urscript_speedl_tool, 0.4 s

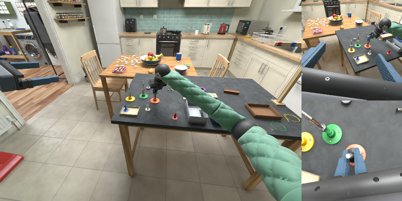R 33 455 779, -16 86 48, 95 0 32, 11. L -370 171 417, 47 24 85, 83 21 -52, 110. Camera 552, 0 57 82, 100 0 0

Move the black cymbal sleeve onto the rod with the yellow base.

speedl(in_tool([0.046, 0.000, -0.077, 0.00, 0.00, 0.00]), a=5) # right
rq_move(238) # right
speedl(in_tool([0.000, 0.000, 0.000, 0.00, 0.00, 0.00]), a=5) # left
rq_move(0) # left
